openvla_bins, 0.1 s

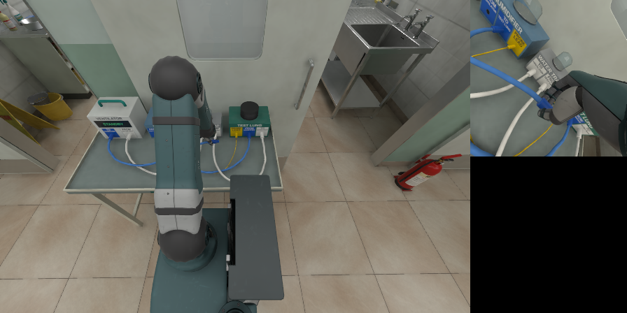R -126 -81 957, 11 57 81, -15 -80 58, 16, tips 14 30 124, 23 61 125, 6 60 125. Base. Head -90 54. Camera 884, 0 -58 -81

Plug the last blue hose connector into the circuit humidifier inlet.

128 128 128 128 128 128 2 128 128 128 128 128 128 128 128 128 141 128 128 128 128
